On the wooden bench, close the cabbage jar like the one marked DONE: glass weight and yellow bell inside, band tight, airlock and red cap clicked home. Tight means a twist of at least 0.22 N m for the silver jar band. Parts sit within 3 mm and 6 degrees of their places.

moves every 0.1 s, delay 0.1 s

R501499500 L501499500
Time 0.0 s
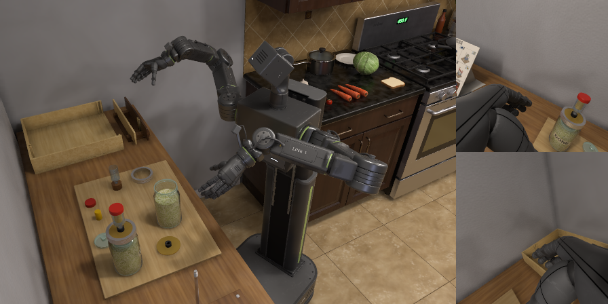C537 R418675597465559428411504546080t513490603i518589604m503590605r489590602l476588586e492688671 L485691470425561525527494596081t513510603i518411604m503411605r489410602l476412586e594675457

hold
R500498497502497502500
R497497493504492504500
R494495486507486507500e478508497 L502500501
R490494479510480511500e467512494
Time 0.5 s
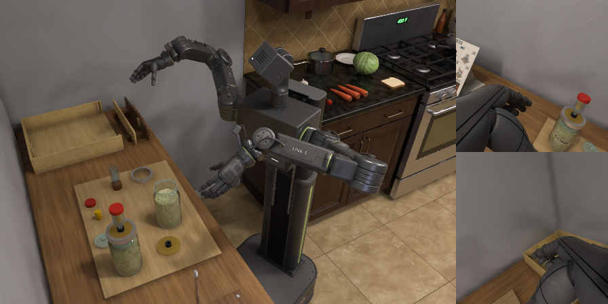C537 R418675596466560428410501543080t513490603i518589604m503590605r489590602l476588586e491688671 L485691470425561525527494596081t513510603i518411604m503411605r489410602l476412586e594675457

R487492472513475515500e458515491
R484489464516470520500e448517485
R483486456519466526500e442517479
R483483448521464532500e437515471
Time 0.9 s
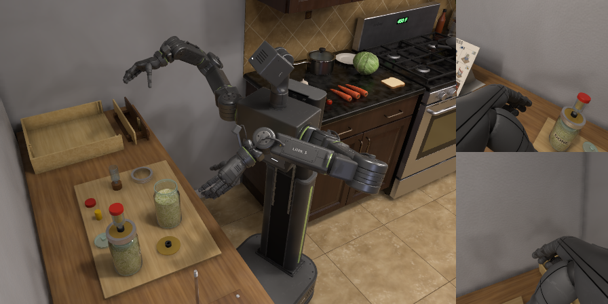C537 R414673588476566429403484518080t513490603i518589604m503590605r489590602l476588586e479692668 L485691470425561525527494596081t513510603i518411604m503411605r489410602l476412586e595675457

R484481440522462537500e433515462 L501499500
R486485431523460540500e431513452
R491498423523458536500e435509445
R499515421523460526500
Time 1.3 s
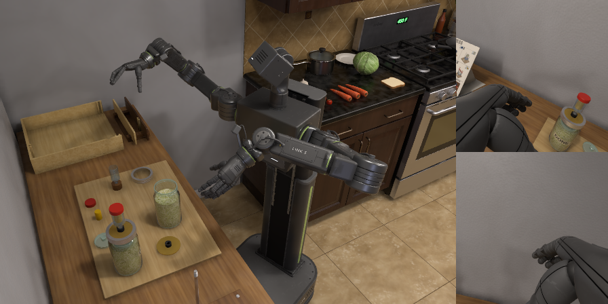C537 R408668570479574437418451470080t513490603i518589604m503590605r489590602l476588586e457697657 L485691470425561525527494596081t513510603i518411604m503411605r489410602l476412586e594675457

R507527425523463516500e456497447
R515532432524466512500e464493448
R520531440525468511500e471486451
R521527448525470513500e481471459
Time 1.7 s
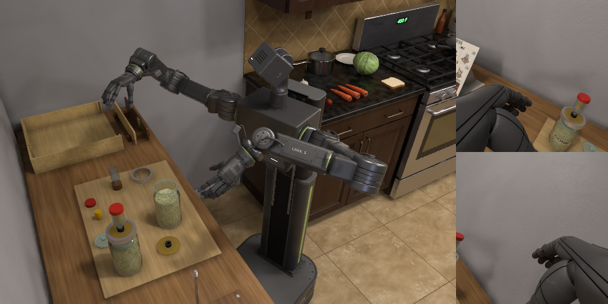C537 R408675546485585450453449428080t513490603i518589604m503590605r489590602l476588586e440697640 L484691470425561525527494596081t513510603i518411604m503411605r489410602l476412586e595674457

R519522457525472514500e489460465
R515516468524476516500e496455472
R510512479523480516500e501455476
R505508488521484516500e505458481
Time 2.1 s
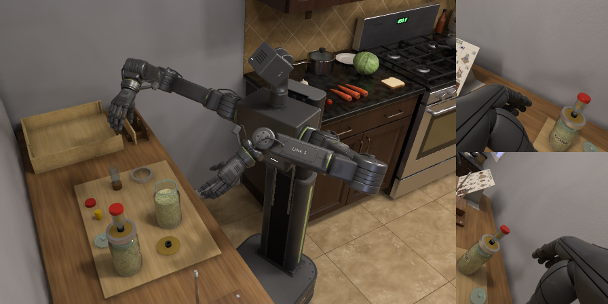C537 R414684530485594471486469406080t513490603i518589604m503590605r489590602l476588586e435687628 L485691470425561525527494596081t513510603i518411604m503411605r489410602l476412586e595675457

R501505495518487514500e507462485
R498502500516490512500e509467489
R497500503513493510500e509473492
R496499504510495508500
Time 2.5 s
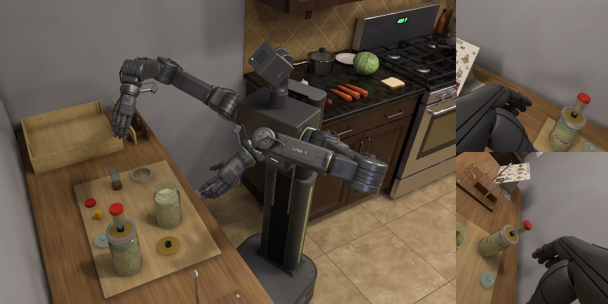C537 R414686528473596488506490401080t513490603i518589604m503590605r489590602l476588586e437675623 L485691470425561525527494596081t513510603i518411604m503411605r489410602l476412586e595675457

R497499504507497506500e506485496
hold
hold
hold
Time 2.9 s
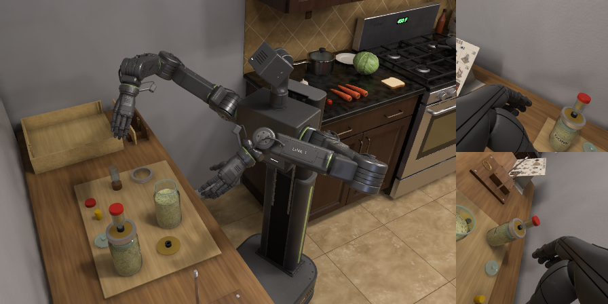C537 R412686529466594496511500401080t513490603i518589604m503590605r489590602l476588586e439670621 L485691470425561525527494596081t513510603i518411604m503411605r489410602l476412586e595675457

hold
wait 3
R503498501
hold
hold
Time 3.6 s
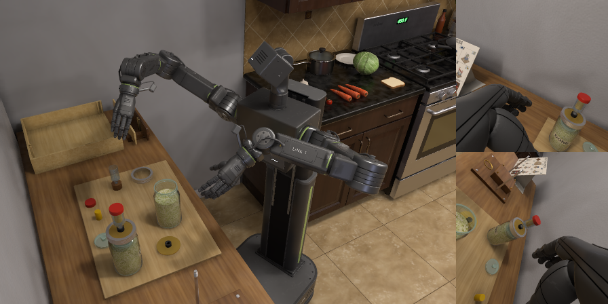C537 R412686529466594497511500401080t513490603i518589604m503590605r489590602l476588586e439669621 L485691470425561525527494596081t513510603i518411604m503411605r489410602l476412586e595675457

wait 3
Ri499500500m500492500r500497501
Ri497500500m500471494r500480500l501490505
Ri496500500m501453476r501451484l504464503
Ri496500500m502458464r502449462l506447484
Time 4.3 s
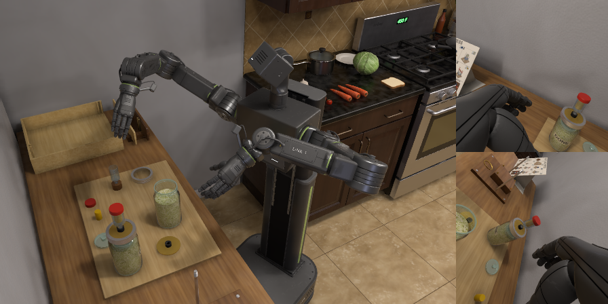C537 R413685529466594497511500401080t513490603i517589604m503579605r489584603l477586587e439669621 L485691470425561525527494596081t513510603i518411604m503411605r489410602l476412586e595675457

Rm502476467r502466457l505457462
Rl502481462
Rm500498493
Rm500500495l500501493
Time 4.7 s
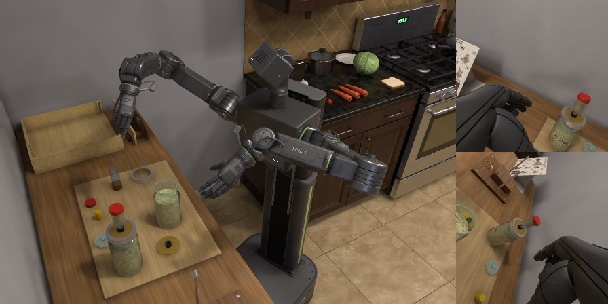C537 R413685529466594497511500401060t513489603i513588604m505537567r491533561l482532558e439669621 L485691470425561525527494596081t513510603i518411604m503411605r489410602l476412586e595675457

R501502499t500503501i500496501r500501496
R499509494500500499500t500509501i500490501r500501497
R495518487500501497500t500511501i500488501l500500499e492507488
R490530477500502495500t500512500i500491499
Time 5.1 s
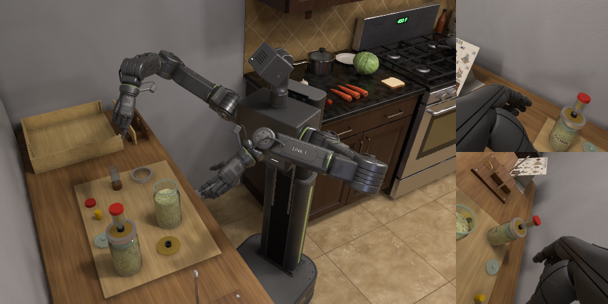C537 R412686529466594497511500401054t513493604i513583606m505537563r492533556l482533551e439669621 L485691470425561525527494596081t513510603i518411604m503411605r489410602l476412586e595675457

R486541469500503494500t500511500i500492499
R484549463500503493500t500512500i500490500
R483553460500504492500t500505500i500495500
R482555458500504492500t501518498i501483498m500500499r500500498l500500499e489509458
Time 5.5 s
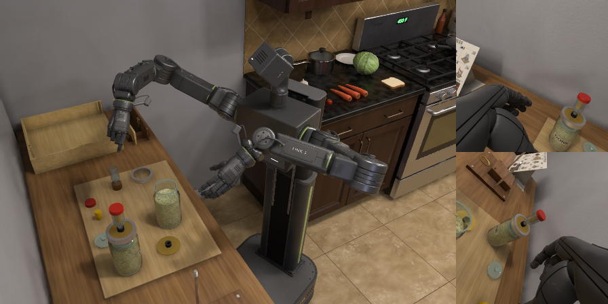C537 R408698520472596498508500400033t513507605i513570605m505537562r492534556l482533550e435672614 L485691470425561525527494596081t513510603i518411604m503411605r489410602l476412586e595675457

R482556458500504492500t500501500i500498500m500499500r500500499l501500500e490512455
R482557458499504492500t500502500i500498500e491515452
R482557458499504492500t499498501r500500501l500500501e492521450
R482557458499504492500e494526447
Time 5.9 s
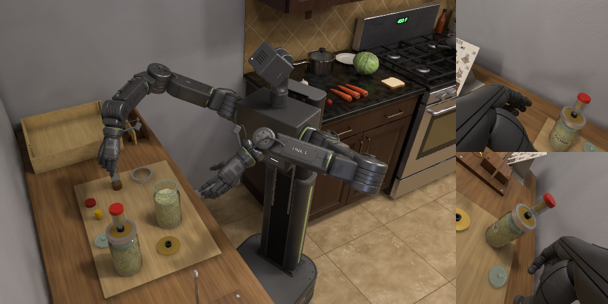C537 R402716506482598500504500400022t513515604i513562605m505536562r492533555l482533550e432675600 L485691470425561525527494596081t513510603i518411604m503411605r489410602l476412586e595675457

R482557458500504492500e497532444
R482558459500504492500t500501500e500538441
R483558461500504493500e504543441
R485557465499504493500e509545444
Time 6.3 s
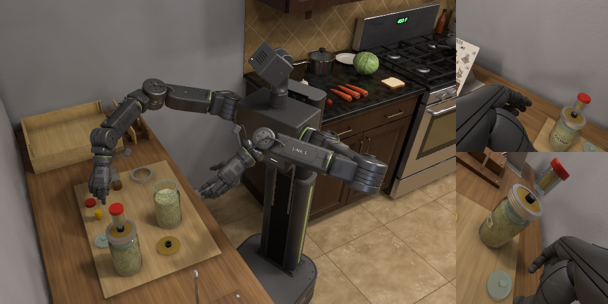C537 R396735493492600500500500400021t513515605i513562605m505536562r492533556l482533550e430684583 L485691470425561525527494596081t513510603i518411604m503411605r489410602l476412586e595675457

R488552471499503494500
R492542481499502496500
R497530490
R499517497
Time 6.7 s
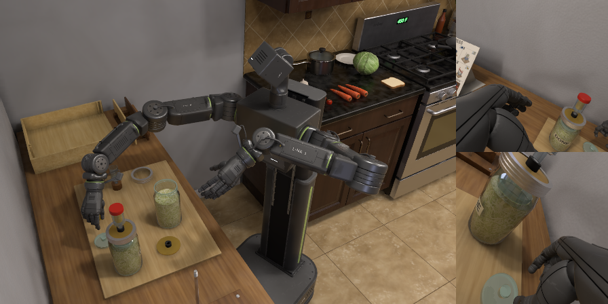C537 R392752483500600501497500400021t513516605i513562605m505536562r492533556l482533550e433698566 L485691470425561525527494596081t513510603i518411604m503411605r489410602l476412586e595674457

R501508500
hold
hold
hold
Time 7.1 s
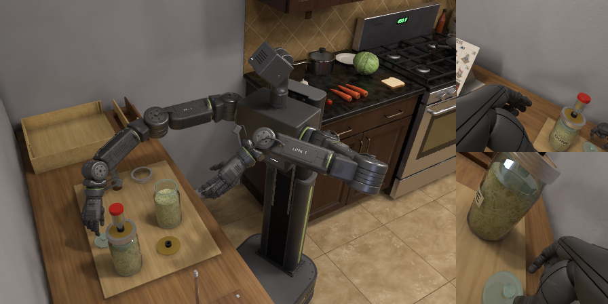C537 R391756482500600500496500400021t513516605i513562605m505536562r492533556l482533550e434701564 L485691470425561525527494596081t513510603i518411604m503411605r489410602l476412586e595674457

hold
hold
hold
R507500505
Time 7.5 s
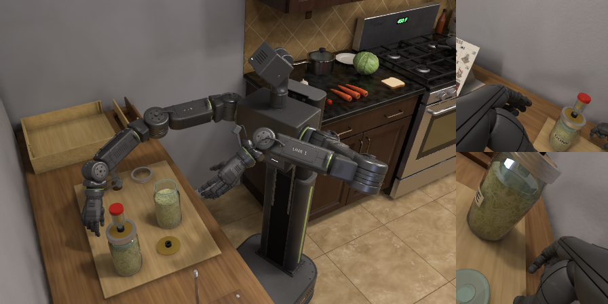C537 R391757481500600500496500400021t513516605i513562605m505536562r492533556l482533550e434701564 L485691470425561525527494596081t513510603i518411604m503411605r489410602l476412586e595674457

R514501509
R521504514
R524508516
R520515513
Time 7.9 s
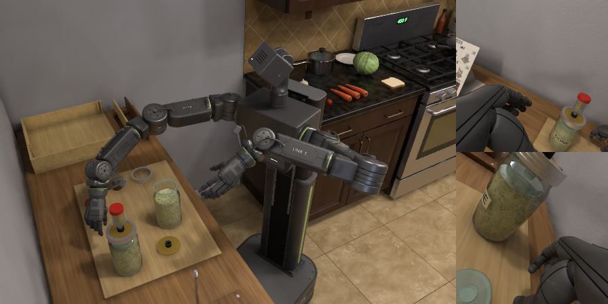C537 R394757483499600500496500400021t513516605i513562605m505536562r492533556l482533550e432699569 L485691470425561525527494596081t513510603i518411604m503411605r489410602l476412586e595674457

R513522509e497505507
R507524505e500508500
R503521502
R502513501
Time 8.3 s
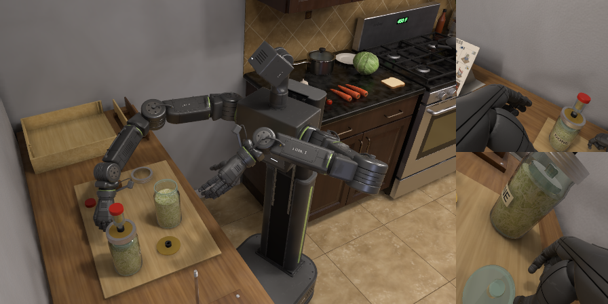C537 R399763486500600500496500400021t513516605i513562605m505536562r492533556l482533550e430699574 L485691470425561525527494596081t513510603i518411604m503411605r489410602l476412586e595674457

hold
hold
hold
hold
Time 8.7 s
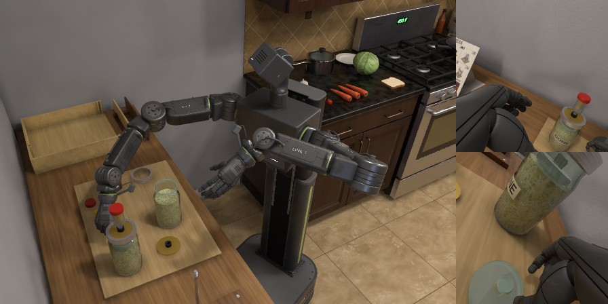C537 R399767487500600500496500400021t513516605i513562605m505536562r492533556l482533550e430701573 L485691470425561525527494596081t513510603i518411604m503411605r489410602l476412586e595674457

hold
R507497507
R512496513
R518498515
R519500512
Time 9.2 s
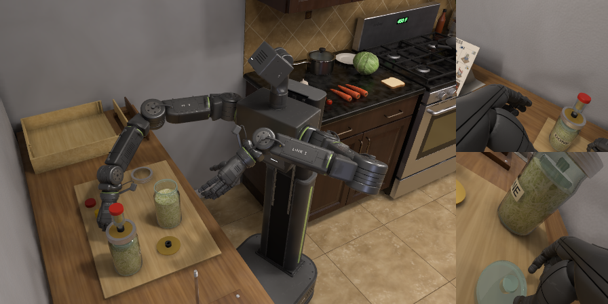C537 R401766488500600500496500400021t513516605i513562605m505536562r492533556l482533550e429699576 L485691470425561525527494596081t513510603i518411604m503411605r489410602l476412586e595674457

R515501507
R509501503
hold
hold
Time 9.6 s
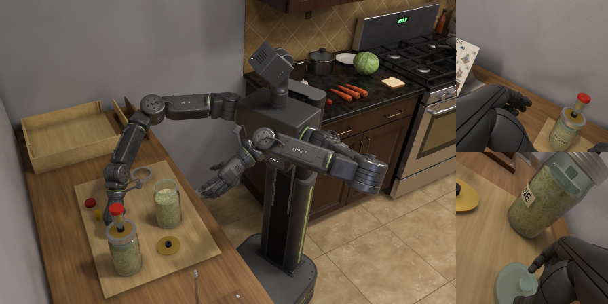C537 R405767491500600500496500400021t513516605i513562605m505536562r492533556l482533550e429697579 L485691470425561525527494596081t513510603i518411604m503411605r489410602l476412586e595674457

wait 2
Rt500506500i500495500
Rt500512500i500490500
Rt500513500i500489500m500501500
Rt500503499i500498499
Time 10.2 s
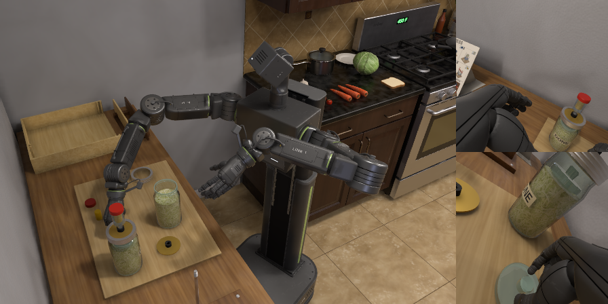C537 R406767491500600500496500400014t513521605i513558605m505536562r492533556l482533550e429697580 L485691470425561525527494596081t513510603i518411604m503411605r489410602l476412586e595674457

Rt501505498i501496499m500500498r500500498l501500498
Rt501507497i501493497m500500497
R501494501i501493498r500500497
R501484501t500507498i500492498m500500497l501500498
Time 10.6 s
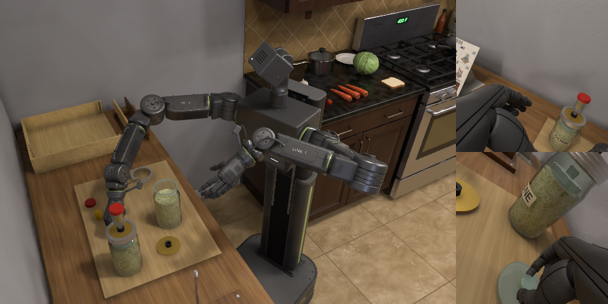C537 R405767491500600500496500400007t513525604i513555605m505537561r492533554l482533549e429697580 L485691470425561525527494596081t513510603i518411604m503411605r489410602l476412586e595674457

R502472501500499500500t500505499i500496499m500500497r500500498
R504460501500497500500t500503500i500497500r500500498l500500498e501483503
R507448503500494500500m500500498e502477507
R510439505500491500500t500504499r500501499
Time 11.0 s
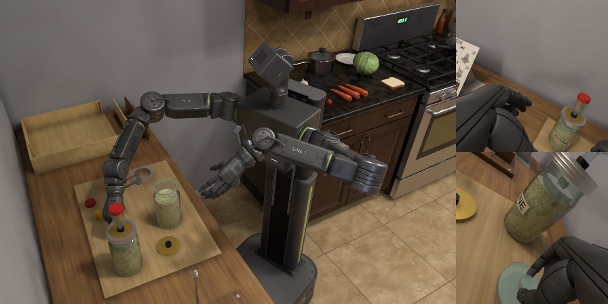C537 R406760491500600500497500400008t513525604i513555605m505537557r492533552l483533547e429693581 L485691470425561525527494596081t513510603i518411604m503411605r489410602l476412586e595675457

R514433507500489500500t501505498i501495498r500501499l500501499
R519432509500488500500t500506498i501494498m500500499r500501499
R525433511500487500500t500507498i501493498m500501498r500501498l500501499e504475513
R531436514500487500500i501493498l500501498e505475515
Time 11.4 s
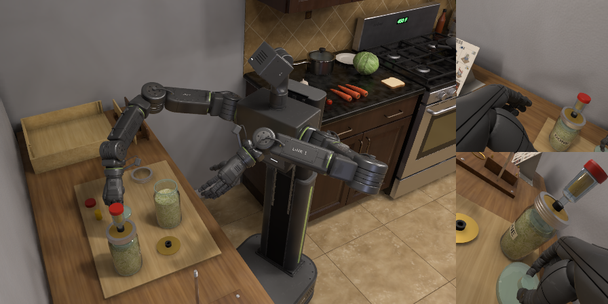C537 R409740492500600500508500400007t513525604i513554605m505537556r492534551l482534546e429685585 L485691470425561525527494596081t513510603i518411604m503411605r489410602l476412586e595675457

R538441517500486500500m500501498r500501498e505476517
R545447520500486500500e505479520
R551456523501487499500t501508498i501493498r500501498l500500499e505482522
R557466526501487499500e505486523
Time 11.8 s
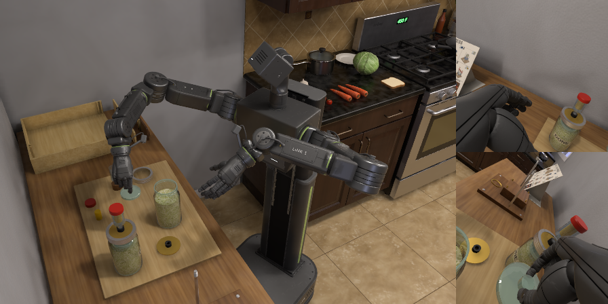C537 R420721497499600499523499403008t512525604i513554605m505538554r492535548l482535544e431677592 L485691470425561525527494596081t513510603i518411604m503411605r489410602l476412586e595675457

R558481527501487499500e503492523
R556497525500488500500e501498521
R546510520500490500500e499503515
R531518514500493499500e498506509
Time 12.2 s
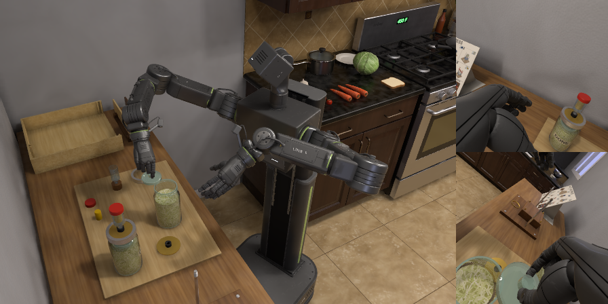C537 R438713504499600499536500407008t512525604i513554605m505538554r492536547l482535543e432674600 L485691470425561525527494596081t513510603i518411604m503411605r489410602l476412586e595675457

R517517508
hold
hold
R502501501501499500500
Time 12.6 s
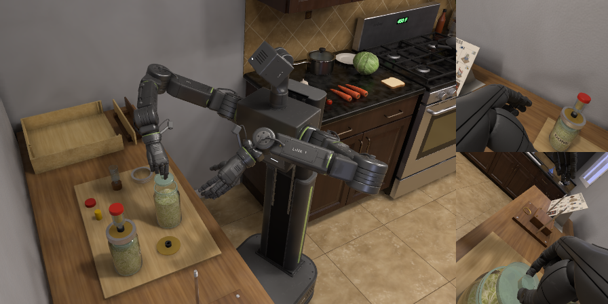C537 R445718508500600499541499409008t512525604i513554605m505538554r492536547l482535543e432675602 L485691470425561525527494596081t513510603i518411604m503411605r489410602l476412586e595675457

hold
hold
R502508501
R502516501501500501500
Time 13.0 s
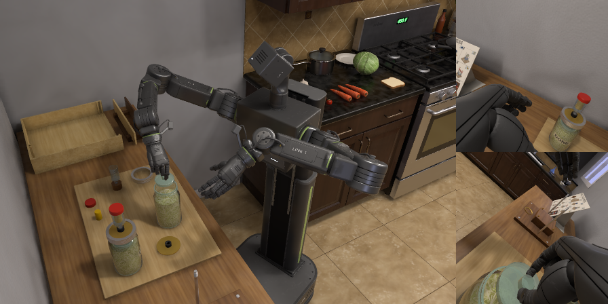C537 R446719508500600500542500409008t512525604i513554605m505538554r492536547l482535543e432675602 L485691470425561525527494596081t513510603i518411604m503411605r489410602l476412586e595675457

R502524501
R501529501
R501531501
R501532501e497509497
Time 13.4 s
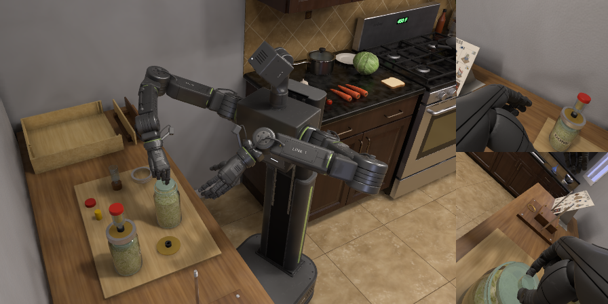C537 R446725508499600501542501409008t512525604i513554605m505538554r492536547l482535543e431678602 L485691470425561525527494596081t513510603i518411604m503411605r489410602l476412586e595675457

R501528501
R501522501
R501514501t502507498m500500499
hold
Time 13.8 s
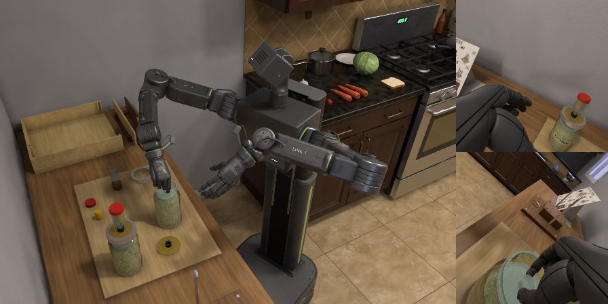C537 R446735508499600501542501409008t512525604i513554605m505538554r492536547l482535543e430680601 L485691470425561525527494596081t513510603i518411604m503411605r489410602l476412586e595675457

hold
hold
hold
Lm500501500
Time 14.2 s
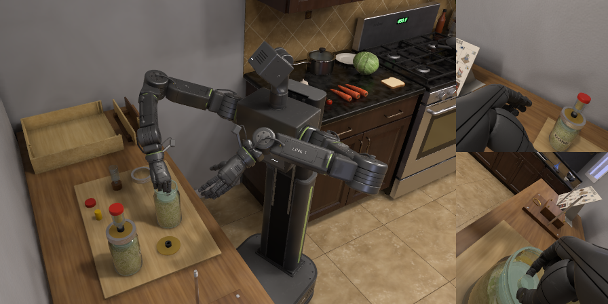C537 R446737508499600501542501409008t514525604i513554605m505538553r492536547l482535543e430681601 L485691470425561525527494596081t513510603i518411604m503411605r489410602l476412586e595675457

Li498500500m500513500r500507501l500501501
Li497500500m500540488r500532497l501517506
Li496500500m501547471r501553476l505544499
Li497500500m502536460r502547460l506553476
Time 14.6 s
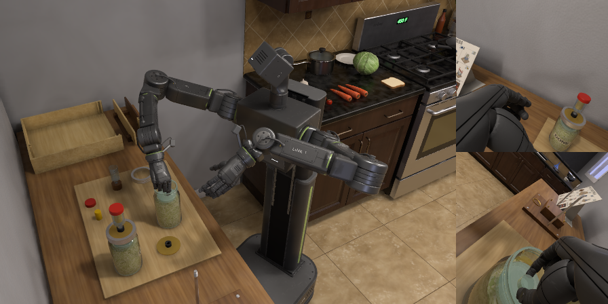C537 R446737508499600501542501409008t514525604i513554605m505538553r492536547l482535543e430681601 L485691470425561525527494596073t513510603i516411604m503438601r489430602l477422590e595675457

Lm502516469r501524458l504536460
Li499500500
Lm500501495r500500493l500499485
Lr501500498l500500496
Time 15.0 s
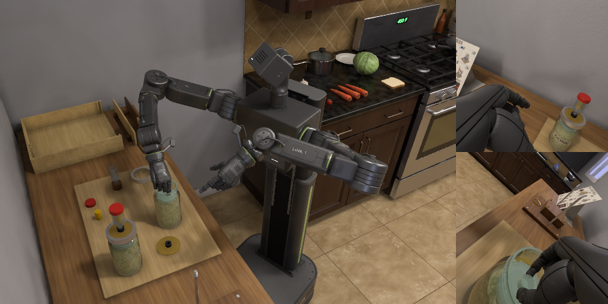C537 R446737508499600501542501409008t514525604i513554605m505538553r492536547l482535543e430681601 L485691470425561525527494596061t513510603i513411604m505463564r491466557l482468553e595675457

L502499501499501500500m500500499r501500498l501500498
L503499500496503499500r500500498
L505498499493507499500
L506498498489510498500l500500499
L508498498486513497500
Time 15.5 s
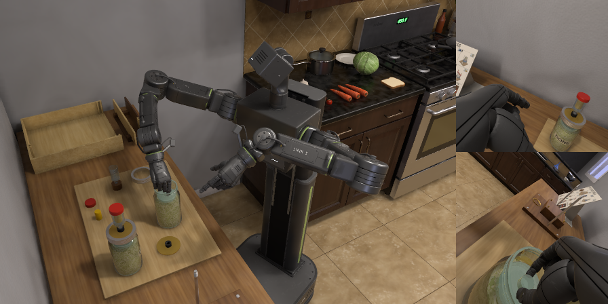C537 R446737508499600501542501409008t514525604i513554605m505538553r492536547l482535543e430681601 L485691470426563525530497595061t513511603i513411604m505463563r492467556l482467551e596675457

L509498498484515496500
Rt500507498 L510497498483516496500
L510497498482517496500
L510497497482517496500
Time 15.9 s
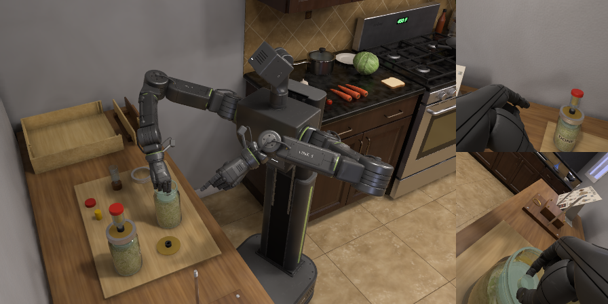C537 R446737508499600501542501409008t514525604i513554605m505538553r492536547l482535543e430681601 L488691469433570525545511589061t513511603i513411604m505463563r491467556l482467550e600677457

L509497497482517496500
L509497497482517496500
L509497498482517497500
L510498498482517497500
